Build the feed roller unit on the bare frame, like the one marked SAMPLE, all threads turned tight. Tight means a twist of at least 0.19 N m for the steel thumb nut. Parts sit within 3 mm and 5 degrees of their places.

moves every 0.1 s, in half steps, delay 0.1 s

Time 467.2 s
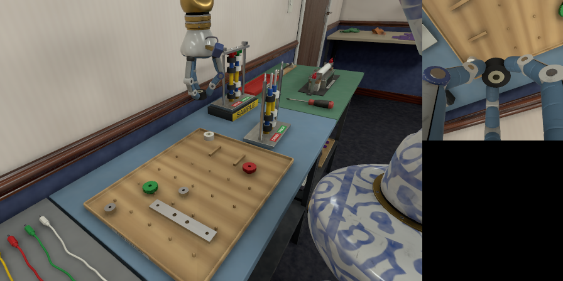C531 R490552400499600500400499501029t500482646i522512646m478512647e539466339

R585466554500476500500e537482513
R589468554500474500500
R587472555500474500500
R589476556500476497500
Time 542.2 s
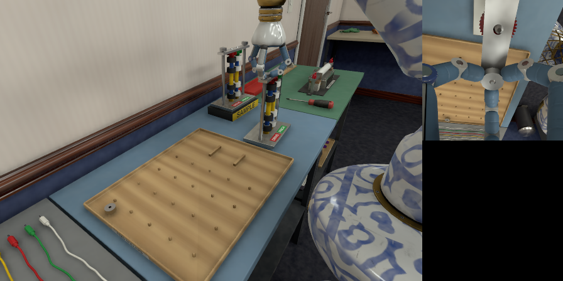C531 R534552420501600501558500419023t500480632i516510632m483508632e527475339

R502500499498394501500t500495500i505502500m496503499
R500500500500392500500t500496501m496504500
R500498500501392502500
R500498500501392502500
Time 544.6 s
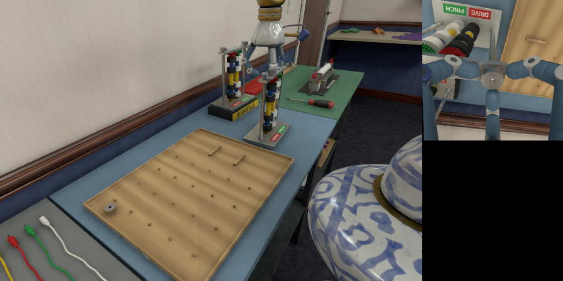C531 R534552420500600500424501435035t500474632i522513632m478513632e560460349

R500500500500422500500
R500500500500450500500
R500500500500476500500
hold
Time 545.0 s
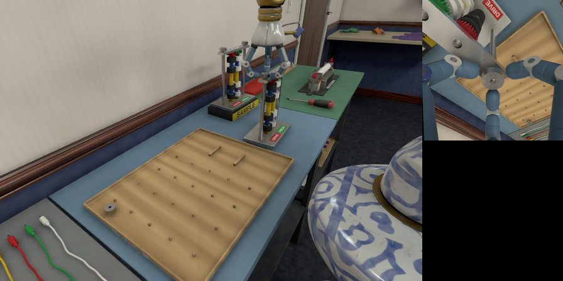C531 R534552420500600500470501405035t500474632i522513632m478513632e563459350

R500498500
hold
Rt500503500i498499500m502499500
R500500500t500505500i496497500m504497500
Rt500505500
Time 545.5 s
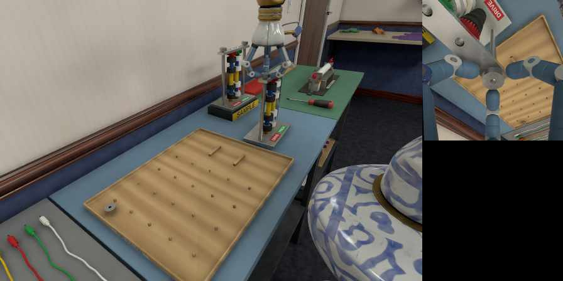C531 R534552420500600501476501403034t500475632i521513632m479513632e563459350

Rt500504500i496498500m504497500
Rt500503500i496498500m504498500
Rt500503500i496498500m504498500
Rt500499500i499500500m501500500
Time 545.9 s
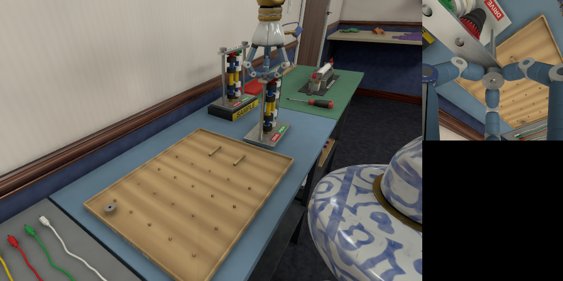C531 R534552420500600501476501403024t500480632i518510632m483510633e563459350

Rt500501499i497498498m504498498
Rt500504497i493496495m507496495
Rt500506496i491495493m509495493
R500500500500506500500i491495494m508496494
R500498500500542500500i492495495m508496495
R500498500500582500500
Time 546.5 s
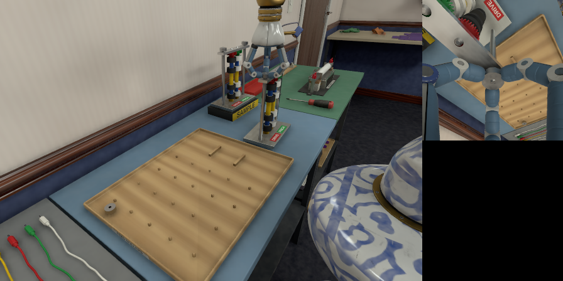C531 R534552420501600501474501403020t500482631i516509632m485508632e563459350

R500498500500600500500
R500498500500602500500
R500500500500602500500e481502491
R500500500500604500500
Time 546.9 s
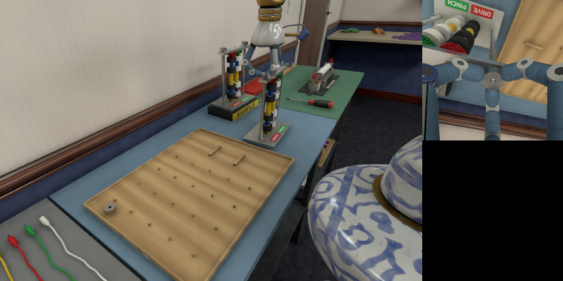C531 R534552420501600500425501434020t500482632i516509632m485508632e560460349

R500498500500604500500
R500498500500602500500
R500500500500602500500
R500500500500602500500
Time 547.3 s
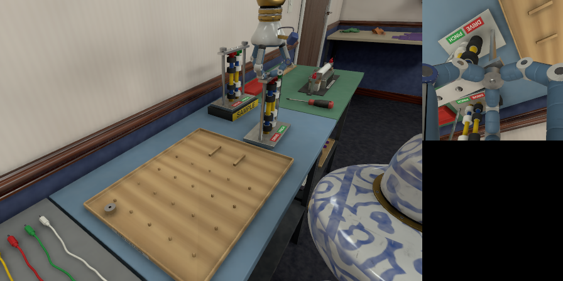C531 R534552420500600500401500514020t500481632i516508632m485508632e557460348

R500500500502602499500
R499500498502604499500e477504489
R499500498500604500500
R500500500500602500500
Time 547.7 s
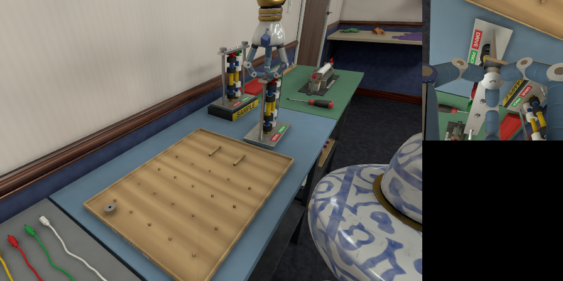C531 R534552420501600500439500579020t500481631i516508632m485508632e553461346

R500500500500602500500
R500500500502604499500
R500500500502604499500
R498500501500602500500e470512490
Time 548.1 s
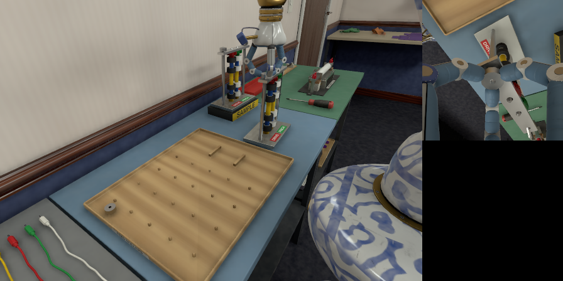C531 R534552420500600500502500600020t500481631i516508632m485508632e549462345

R498500501500602500500
R498500501502602499500
R500500500500602500500
R498500501499604498500
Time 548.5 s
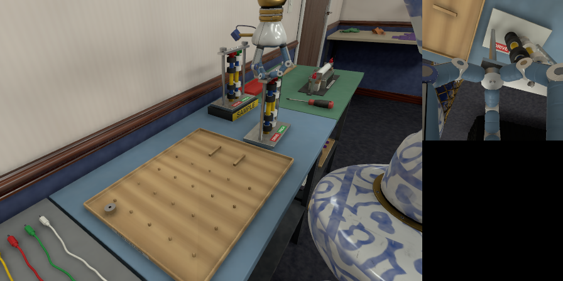C531 R534552420500600500578500563020t500481631i516508632m485508632e543465343

R498502501499604498500
R498500501502604499500e461524491
R501500502502602499500
R501502502499602498500
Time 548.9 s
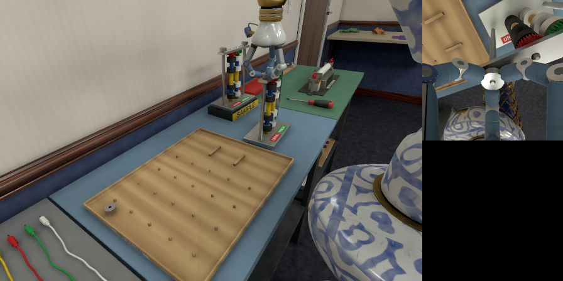C531 R534552420500600500600500500020t500482631i516508632m485508632e536469341

R501502502499604498500
R501502502499600498500
R501502502500576500500
R501502502500548500500
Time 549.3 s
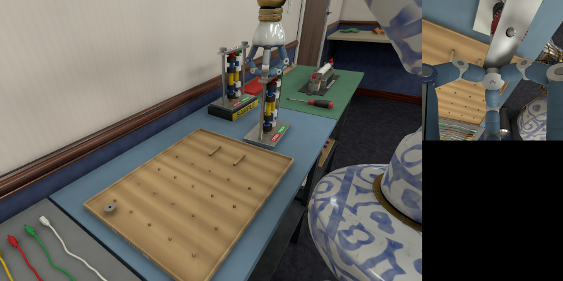C531 R533552420500600500566500424020t500482631i516508632m485509632e529474340

R501500502499522498500t500504498i491497495m507495495
R501500502499506498500
hold
R501500502500500500500
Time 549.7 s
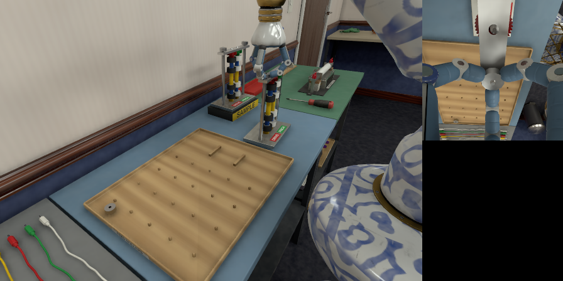C531 R533552420500600500547500412020t500482631i516509632m484508632e527476340

Rt500503498i494497496m506496496
R501502502500498500500t500501500i498499499m502499499e496504501
R501502502500492500500t500499500i501500500m500501500e497504500
R501500502500482500500t500498500i501501500m499501500
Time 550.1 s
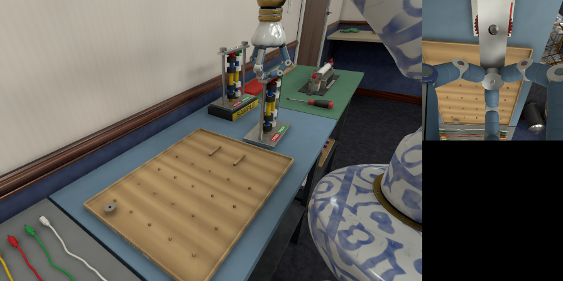C531 R533552420500600500547500412020t500482631i515509632m484508632e526476340

R501500502500468500500t500498500i502501500m499501500
R503502500500438500500t500497500i502501500m498501500
R502500499500408500500t500496500i504502500m496503500
R500498500498396501500t500496501m496503500
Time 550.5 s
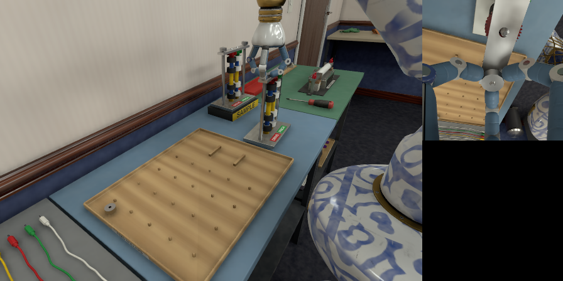C531 R534552420501600500569500428025t500479631i518511632m481510632e529474340

R500498500498392501500t500497501i503501500
R500500500501392502500i502501501m499501500e534476505
R500500500501394502500
R499498498500392500500
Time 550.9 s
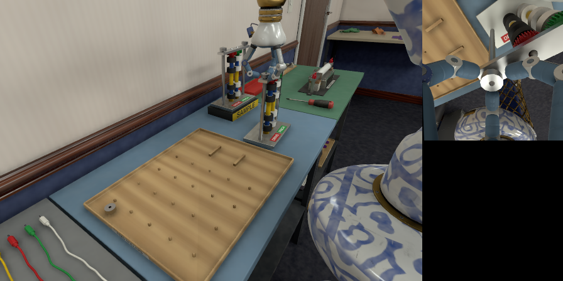C531 R534552420500600500600500499034t500475632i521512632m478512632e537468341

R498498501500392500500
R500498500498392501500
R500500500498392501500
R500500500500392500500
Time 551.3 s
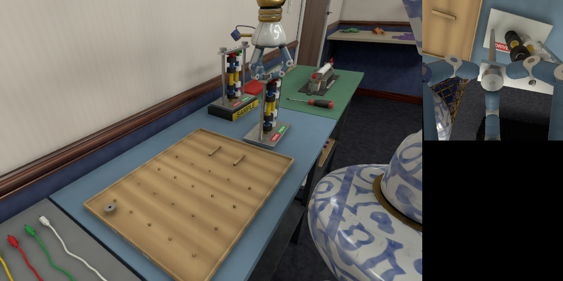C531 R534552420500600500569500572034t500475632i522513633m478512632e544464343

R500498500500392500500
R500498500498392501500e520492507
R500500500498392501500
R500500500500392500500
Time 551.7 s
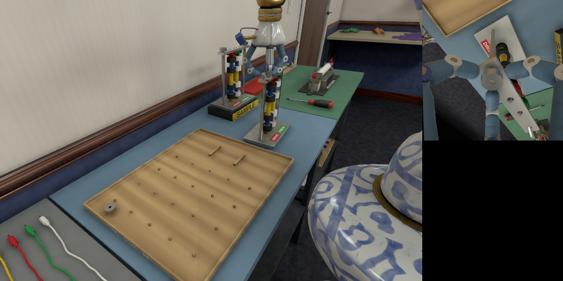C531 R534552420500600500496500600034t500475632i522513633m478512632e550462345

R500498500500392500500
R500498500500392500500
R500500500498392501500
R500500500498394501500
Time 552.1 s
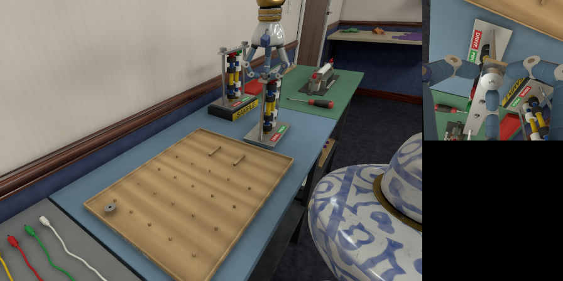C531 R534552420501600500431500573034t500475632i522513633m478512632e554461346

R500500500500394500500
R500500500500392500500
R500498500500392500500
R500498500500392500500e510498503
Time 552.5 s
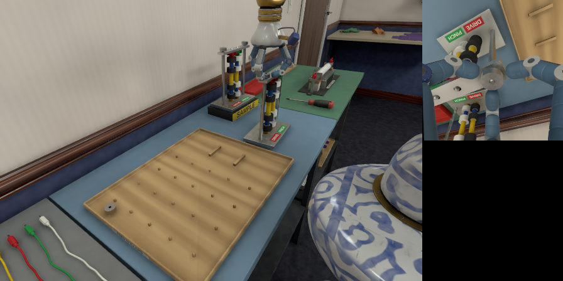C531 R534552420500600500400500501034t500475632i522513633m478512632e558460348

R500500500500392500500
R500500500498392501500
R503500500498398501500
R500500500500422500500
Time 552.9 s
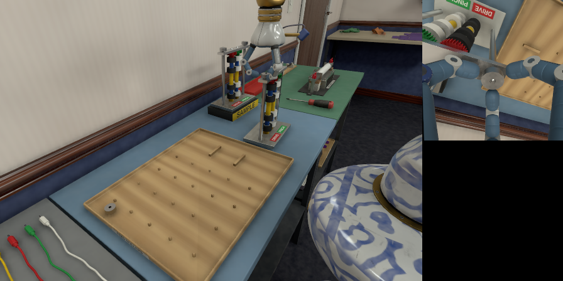C531 R533552420500600500431501428034t500475632i522513633m478512632e561459349

R499500498500450500500
R500498500500476500500
hold
hold
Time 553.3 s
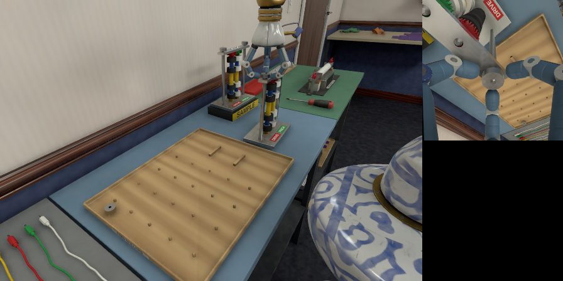C531 R534552420500600500476500403034t500475632i522513633m478512632e563459350

hold
Rt500506500i496497500m504498500
hold
Ri495497500m504498500
Rt500503500i495497500m504498500
